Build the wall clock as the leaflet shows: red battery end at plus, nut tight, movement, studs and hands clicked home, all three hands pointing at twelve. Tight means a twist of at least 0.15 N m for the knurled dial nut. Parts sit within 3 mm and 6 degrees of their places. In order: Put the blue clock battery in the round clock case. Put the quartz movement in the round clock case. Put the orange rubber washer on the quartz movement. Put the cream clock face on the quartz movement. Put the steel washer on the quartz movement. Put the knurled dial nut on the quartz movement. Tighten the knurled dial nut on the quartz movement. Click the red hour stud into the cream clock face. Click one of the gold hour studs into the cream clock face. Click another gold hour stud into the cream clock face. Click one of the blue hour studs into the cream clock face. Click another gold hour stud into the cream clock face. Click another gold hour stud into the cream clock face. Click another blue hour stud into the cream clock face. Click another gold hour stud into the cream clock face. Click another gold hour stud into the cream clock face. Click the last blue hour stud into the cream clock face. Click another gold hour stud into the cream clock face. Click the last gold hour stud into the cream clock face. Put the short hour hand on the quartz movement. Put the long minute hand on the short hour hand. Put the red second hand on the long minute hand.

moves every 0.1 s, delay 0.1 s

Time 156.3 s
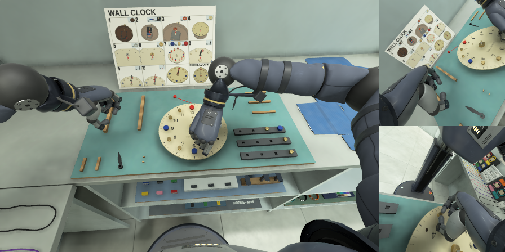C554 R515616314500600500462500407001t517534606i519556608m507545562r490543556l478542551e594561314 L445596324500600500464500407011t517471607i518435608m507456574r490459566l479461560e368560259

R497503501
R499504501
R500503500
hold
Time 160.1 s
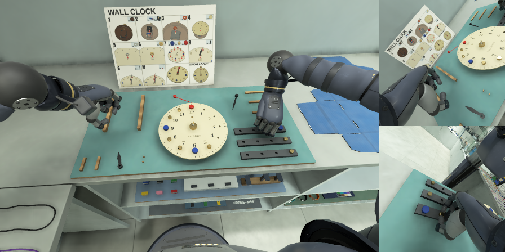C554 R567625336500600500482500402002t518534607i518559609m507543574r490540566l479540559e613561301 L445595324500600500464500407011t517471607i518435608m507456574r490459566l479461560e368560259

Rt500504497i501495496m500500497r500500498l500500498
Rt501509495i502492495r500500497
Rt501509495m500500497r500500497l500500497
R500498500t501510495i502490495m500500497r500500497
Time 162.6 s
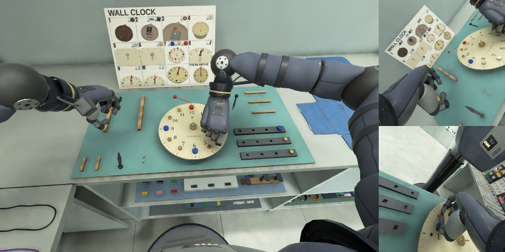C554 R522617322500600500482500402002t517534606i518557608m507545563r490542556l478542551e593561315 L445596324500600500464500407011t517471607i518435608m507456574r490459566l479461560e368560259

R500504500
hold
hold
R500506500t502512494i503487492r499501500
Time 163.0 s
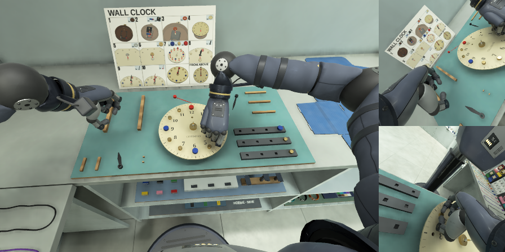C554 R522619323500600500482500402002t517534606i518557608m507545563r490542556l478542551e593562315 L445596324500600500464500407011t517471607i518435608m507456574r490459566l479461560e368560259

R500511500t503518490i504482488
R500511500i504482487
Rt502519490i504481488
hold
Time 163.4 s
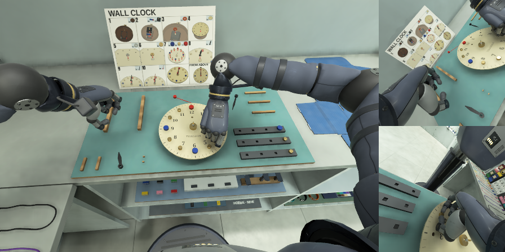C553 R522620323500600500482500402002t518534605i519558607m507545563r489543556l478542551e592562316 L445596324500600500464500407011t517471607i518435608m507456574r490459566l479461560e368560260

hold
R501503500t502514493i503485492e501496500
R501498500t501505498i501494498e499496501
R500498500t500499500i500501500e500499500
R502497500t500498499i500502499e502499499
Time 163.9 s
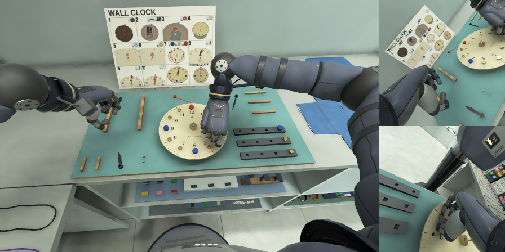C554 R523619323500600500482500402002t518534606i518557608m507545563r489543556l478542551e593561315 L445596324500600500464500407011t517471607i518435608m507456574r490459566l479461560e368560259

R511491502500501500500t500496501i500504499e509494496
R524486506500503500500t500495501i500504500
R542492511500505500500t500495500i499507500m500499505r500498503l501498502
R556501514500506500500t500497500i499506500m500500506r501497504l500499503
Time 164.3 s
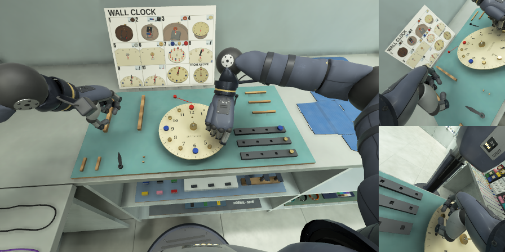C554 R528616324500600500480500402008t518530606i518561607m507545563r489543556l478542551e597559313 L445596324500600500464500407011t517471607i518435608m507456574r490459566l479461560e369560259

R564506515500506500500m500500506r500498506l501498505e536497473
R564507515500506500500m499500505l500500504e532496473
R561507515500507499500m499499505r500500503l500500502e525497477
R556507514500506499500m500499504r500500502l500500502e519499481
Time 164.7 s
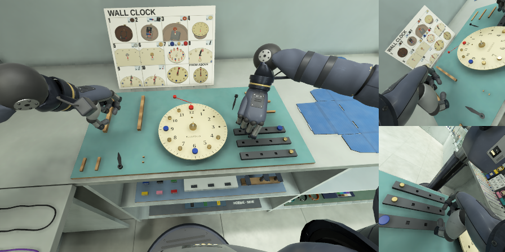C554 R553617330499600500472500404013t518527606i517567607m506545570r490540562l478540556e611558302 L445596324500600500464500407011t517471607i518435608m507456574r490459566l479461560e368560259

R549507513500505500500m500500502r500500502e515500483
R542509510500504500500m500500501r500500502e510501488
R528513507501503499500r500500502l500500501e505502494
R514516503
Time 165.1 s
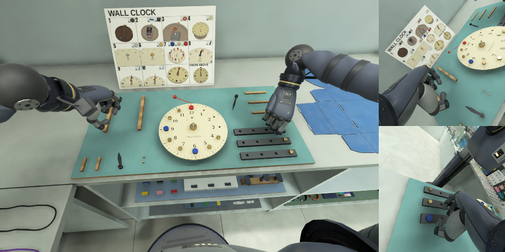C554 R573620335499600500464499407013t518527606i517567608m506544574r490540564l478540558e619559295 L445596324500600500464500407011t517471607i518435608m507456574r490459566l479461560e368560259

R505511502500501499500l501500501
R502505501
R500502500l501499501
hold
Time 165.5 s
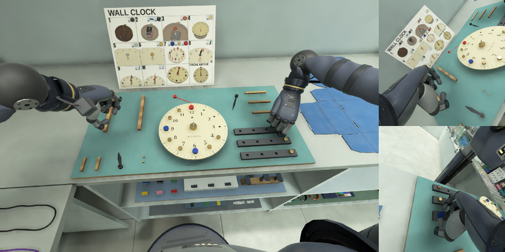C554 R579625337500600500462500408013t518527606i517567608m506544574r490540566l479540559e619560294 L445596324500600500464500407011t517471607i518435608m507456574r490459566l479461560e368560259

hold
hold
Rt500505500i500495500
R500501500
Ri501495500
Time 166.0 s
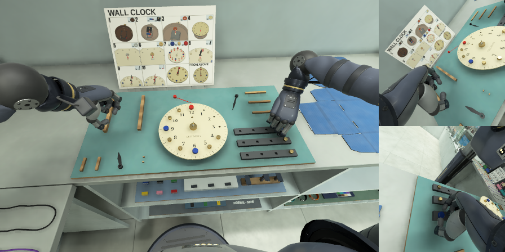C554 R579625337500600500462500408009t518530606i517565608m506544574r490540566l479539560e619560294 L445596324500600500464500407011t517471607i518435608m507456574r490459566l479461560e368560259

R500500500i501495500
Rt500501500i501495500
Rt500496500i500495500
Rt500501498i500497498m500500499r500500499l500500499
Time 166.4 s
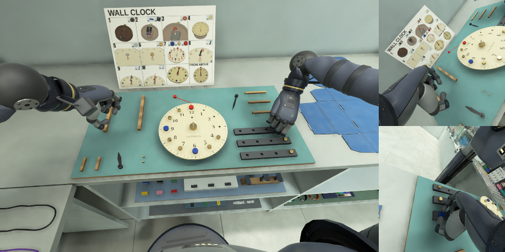C554 R579626337500600500462500408005t518531607i519560608m506544574r490540566l479539560e619560294 L445596324500600500464500407011t517471607i518435608m507456574r490459566l479461560e368560259

Rt501507496i501495496m500500497r500500497l500500498
Rt501511495i502492494l501500497
R500499500t501509496m500500497r500500497
R500492500t500506498i501491496m500500497r500500497l501501497
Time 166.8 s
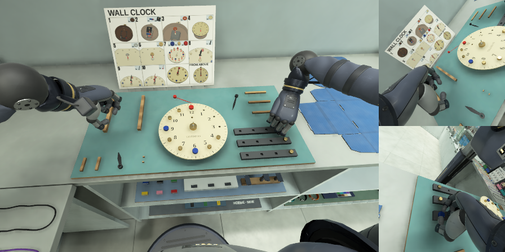C554 R579626337500600500462500408004t518532606i519560608m506544571r490540564l479539557e619560294 L445596324500600500464500407011t517471607i518435608m507456574r490459566l479461560e368560259

R498484500t500503499i501494498m500500497r500500497
R487479499500502500500m500500497r500500497l500500498
R473480498500503500500i501494497m500500497r500500497l500500498
R458487498500505500500m500500497l500500498
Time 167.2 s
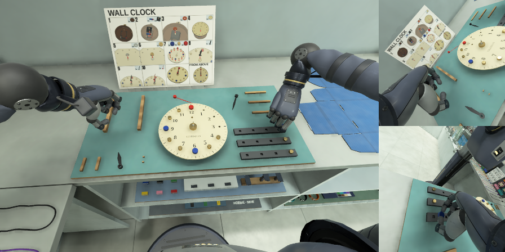C554 R575619337500600500460500408004t518532607i519559608m506544568r490540560l479539554e619558294 L445596324500600500464500407011t517471607i518435608m507456574r490459566l479461560e368560259

R447494498500506500500e485497517
R443497497500506500500m500500497r500501498l500501498
R444497497500506500500t499505497i501493496m500501498
R447498497500506501500t500506497i502492496m500501498r500501499
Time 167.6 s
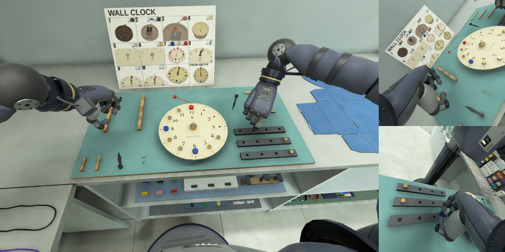C554 R553616335501600500453501412004t518532607i518559608m506544564r490540558l479540552e613557301 L445596324500600500464500407011t517471607i518435608m507456574r490459566l479461560e368560259

R451498498500506501500t500507496i502491495r500502499l500501499
R457499498500505501500t500508495i502490494e481500515
R463500498500504501500t501510495i502489494
R472501498500503501500r499501499
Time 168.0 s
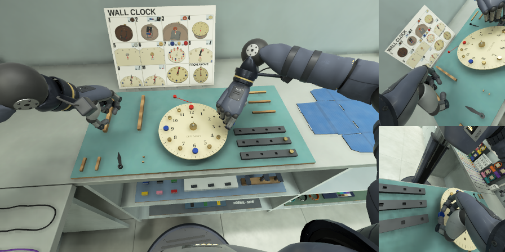C554 R533615335501600500446500416005t518532607i518559608m506545563r490542556l478541551e604558308 L445595324500600500464500407011t517471607i518435608m507456574r490459566l479461560e368560259

R480503498500502500500t500507496i501492495
R489503499t500504498i500494497
R496502500
hold
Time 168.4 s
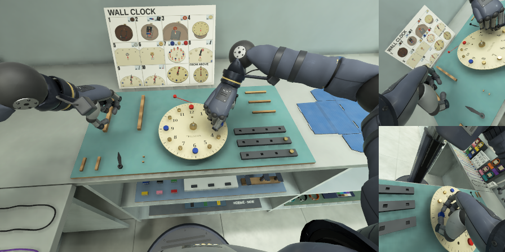C554 R525616334501600500444500417005t518532607i518559608m506545563r490543556l478542551e599559312 L445595324500600500464500407011t517471607i518435608m507456574r490459566l479461560e368560259

R500500500
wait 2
R500501500
R500502501
R500504501
R500506500
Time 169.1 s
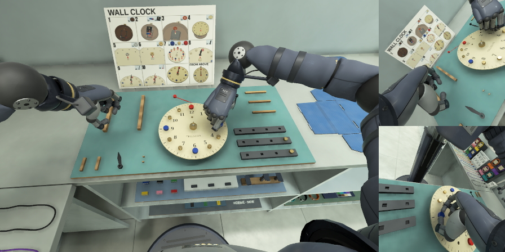C554 R525616334500600500444500417005t518532607i518559608m506545563r490543556l478542551e598560312 L445595324500600500464500407011t517471607i518435608m507456574r490459566l479461560e368560259

hold
hold
hold
R500507500
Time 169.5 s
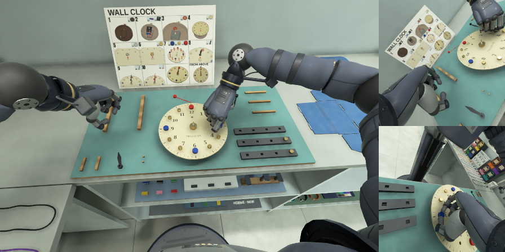C554 R525618334500600500444500417005t518532607i518559608m506545563r490543556l478542551e598560312 L445595324500600500464500407011t517471607i518435608m507456574r490459566l479461560e368560259

R500512500t500506496i501492495l500500501
R500511500t501509495i502489494
Rt501511495i503487494
R501507500t501512494i503487494
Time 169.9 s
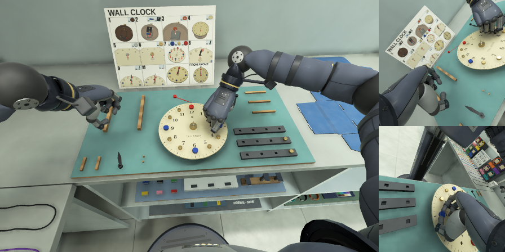C553 R525620335500600500444500417004t518533605i518559607m506545563r490543556l478542551e598562313 L445595324500600500464500407011t517471607i518435608m507456574r490459566l479461560e368560259

Rt500514493i501486493l501500500
R502506499t501512495i498488494
R502502499t502503499i495496498l500501500
R502498499t503498501i496502501l499500500
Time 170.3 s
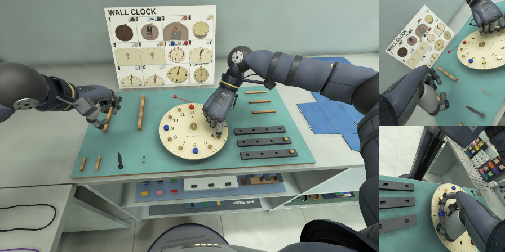C553 R525620335500600500444500417001t515534605i526557606m506545563r490543556l478542551e598562312 L445595324500600500464500407011t517471607i518435608m507456574r490459566l479461560e368560259

R501497499t503496501i496503501
R500496500t502495502i500503500
R500492500t501497499i500502499l501500500
R500489500t500498499
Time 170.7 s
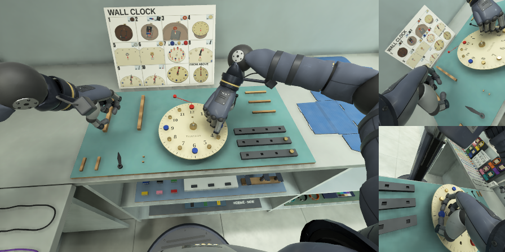C554 R525619334501600500444500417007t518530606i522561607m506545563r490543556l477542551e598561312 L445595324500600500464500407011t517471607i518435608m507456574r490459566l479461560e368560259

R500492500t500500499i498502500m500499505r500499502l501500502e501492500
Rt500500501i497502501m500498507r500498506l501498505e499495501
Ri497502501m500498507r500499504l501498506
R500500500i497501501m500500506r500499507l500499503
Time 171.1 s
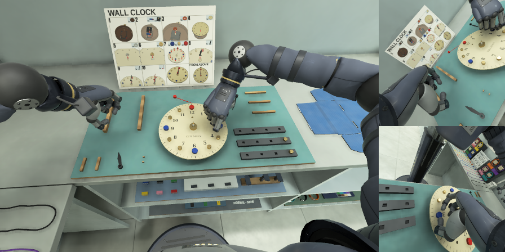C554 R525616334501600500444500417009t518529605i521563607m506544566r490542557l478542552e598559312 L445596324500600500464500407011t517471607i518435608m507456574r490459566l479461560e368560259

Rt499504500i498496500m500501505r500499506l501499504
R500499500t499505500
Ri500495500
Rt500503500i500495500
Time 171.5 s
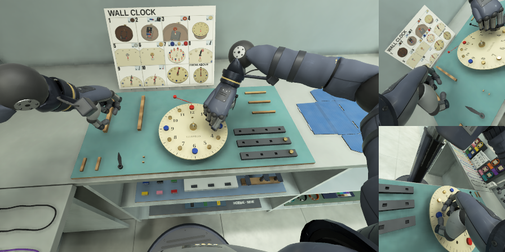C554 R525616334500600500444500417005t517532606i518561608m506543574r490540566l479539559e598559312 L445596324500600500464500407011t517471607i518435608m507456574r490459566l479461560e368560259

Ri500495500
R500503499t500502500i500495500
R500506499t500502500i500495500
R501511500t500503500i500495500
